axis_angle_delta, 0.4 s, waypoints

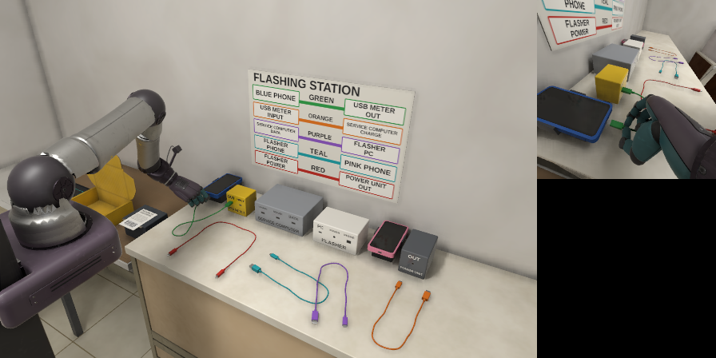R 640 149 967, 47 -5 -88, -2 -100 4, 0, tips 18 39 106, 19 55 108, 7 44 64, -10 42 57, -22 41 52. Base. Camera -261 -749 1723, 73 49 -47, 55 -84 -2

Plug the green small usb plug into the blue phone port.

position: 0.4 0.1 0.0; rotation: -0.16 -0.76 0.63 0.5; gripper: 0.0; thumb: 0.0 0.4 -0.2; index: 0.0 -0.4 -0.2; middle: 0.0 0.0 0.0; ring: 0.0 0.0 0.0; little: 0.1 0.0 0.1
base: 0.0 0.0 0.0
